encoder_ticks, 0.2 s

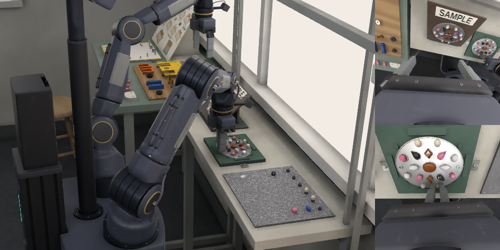R joints -33 39 9 87 -22 69 54, 431 47 25, 0 0 -100, -5 -100 0, 10. L joints -2 24 -3 42 -20 112 -9, 491 351 259, 0 0 -100, 0 -100 0, 110. Torso joints 378. Base. Camera -297 -1476 857, 34 85 -41, 93 -37 1
1671,2493,2148,3035,1792,2834,2667,10,2030,2318,2016,2524,1815,3326,1943,110,378,0,0,2048

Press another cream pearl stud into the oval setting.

1684,2501,2163,3040,1780,2828,2675,0,2030,2321,2016,2519,1815,3328,1942,110,377,0,0,2048
